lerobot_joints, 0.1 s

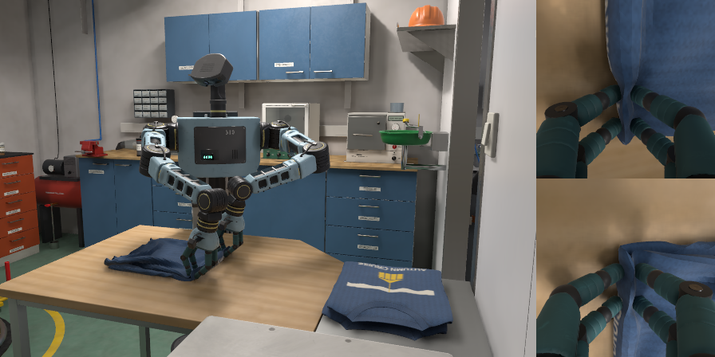R joints 79 5 -101 44 -94 87 -19, 556 -114 20, -13 -21 -97, -48 -84 24, 7, tips 19 -8 131, 19 15 132, -19 14 132, -19 -10 132. L joints 78 22 -103 98 -94 65 -44, 385 -15 21, -12 -21 -97, -48 -84 24, 4, tips 18 10 131, 19 -10 131, -19 -10 132, -19 11 131. Torso joints 712. Base. Camera 1816 -161 493, -97 20 -16, 20 98 0
{"right_j1.pos": 78.7, "right_j2.pos": 5.2, "right_j3.pos": -101.0, "right_j4.pos": 44.1, "right_j5.pos": -94.1, "right_j6.pos": 86.9, "right_j7.pos": -19.5, "right_grip.pos": 6, "right_thumb_x.pos": 18.5, "right_thumb_y.pos": -8.4, "right_thumb_z.pos": 131.3, "right_index_x.pos": 18.6, "right_index_y.pos": 15.1, "right_index_z.pos": 131.7, "right_middle_x.pos": -18.6, "right_middle_y.pos": 13.8, "right_middle_z.pos": 132.2, "right_ring_x.pos": -18.6, "right_ring_y.pos": -10.4, "right_ring_z.pos": 132.2, "left_j1.pos": 78.2, "left_j2.pos": 22.1, "left_j3.pos": -102.5, "left_j4.pos": 98.3, "left_j5.pos": -93.9, "left_j6.pos": 64.6, "left_j7.pos": -43.9, "left_grip.pos": 4, "left_thumb_x.pos": 18.4, "left_thumb_y.pos": 10.3, "left_thumb_z.pos": 130.6, "left_index_x.pos": 18.6, "left_index_y.pos": -9.9, "left_index_z.pos": 131.1, "left_middle_x.pos": -18.6, "left_middle_y.pos": -10.3, "left_middle_z.pos": 131.5, "left_ring_x.pos": -18.6, "left_ring_y.pos": 11.4, "left_ring_z.pos": 131.4, "t1.pos": 711.9, "forward.pos": 0.0, "left.pos": 0.0, "turn_left.pos": 0.0}

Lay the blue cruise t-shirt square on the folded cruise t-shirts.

{"right_j1.pos": 78.6, "right_j2.pos": 5.3, "right_j3.pos": -101.0, "right_j4.pos": 44.1, "right_j5.pos": -94.1, "right_j6.pos": 86.7, "right_j7.pos": -19.5, "right_grip.pos": 0, "right_thumb_x.pos": 18.5, "right_thumb_y.pos": 9.6, "right_thumb_z.pos": 121.9, "right_index_x.pos": 18.6, "right_index_y.pos": -12.2, "right_index_z.pos": 117.7, "right_middle_x.pos": -18.6, "right_middle_y.pos": -15.7, "right_middle_z.pos": 116.5, "right_ring_x.pos": -18.6, "right_ring_y.pos": 16.6, "right_ring_z.pos": 116.2, "left_j1.pos": 78.1, "left_j2.pos": 21.9, "left_j3.pos": -102.6, "left_j4.pos": 98.1, "left_j5.pos": -93.9, "left_j6.pos": 64.6, "left_j7.pos": -43.9, "left_grip.pos": 0, "left_thumb_x.pos": 18.5, "left_thumb_y.pos": -6.4, "left_thumb_z.pos": 121.6, "left_index_x.pos": 18.6, "left_index_y.pos": 16.4, "left_index_z.pos": 116.8, "left_middle_x.pos": -18.6, "left_middle_y.pos": 17.3, "left_middle_z.pos": 115.4, "left_ring_x.pos": -18.6, "left_ring_y.pos": -15.7, "left_ring_z.pos": 116.0, "t1.pos": 711.6, "forward.pos": 0.0, "left.pos": 0.0, "turn_left.pos": 0.0}
